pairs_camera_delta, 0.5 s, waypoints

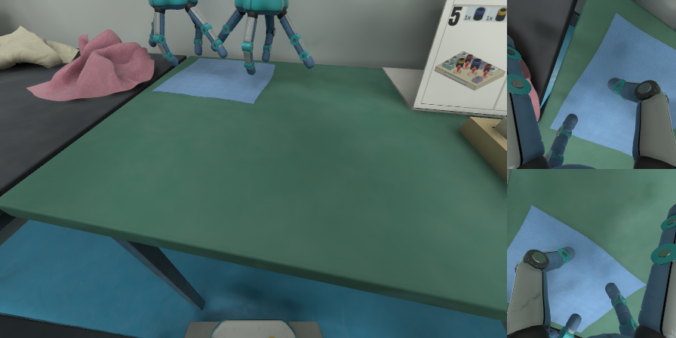R 11 -207 374, -3 68 73, -40 66 -63, 56, tips 0 -34 124, 96 0 109, 0 35 123, -96 0 109. L -139 -239 404, 3 70 72, 49 -63 60, 56, tips 0 34 123, 96 0 109, 0 -35 123, -96 0 109. Base. Head 0 46. Camera 942, 0 -69 -72

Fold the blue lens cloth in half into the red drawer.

R: position x=-1 y=+6 z=+6 rotation rx=-0.3 ry=+0.2 rz=-0.2 grip=+1 thumb thumb_x=+0 thumb_y=+0 thumb_z=+0 index index_x=+0 index_y=+0 index_z=+0 middle middle_x=+0 middle_y=+0 middle_z=+0 ring ring_x=+0 ring_y=+0 ring_z=+0 | L: position x=+0 y=+6 z=+5 rotation rx=+0.0 ry=-0.7 rz=+0.0 grip=-1 thumb thumb_x=+0 thumb_y=+0 thumb_z=+0 index index_x=-1 index_y=+0 index_z=+0 middle middle_x=+0 middle_y=+0 middle_z=+0 ring ring_x=+0 ring_y=+0 ring_z=+0 | base forward=+0 left=+0 turn_left=+0.0 | head pan=-0.1 tilt=+0.0
